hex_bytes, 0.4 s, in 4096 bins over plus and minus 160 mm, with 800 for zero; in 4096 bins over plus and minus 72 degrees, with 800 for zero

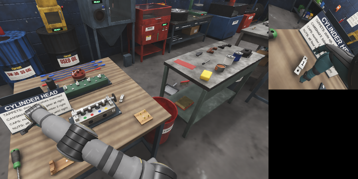R -502 624 412, 0 100 0, -77 0 64, 81, tips 12 -11 103, 20 89 104, 5 90 105. Base. Camera 696, 0 65 76, 100 0 0

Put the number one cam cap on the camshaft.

808803842800800800000800800800800800800800800800800800800
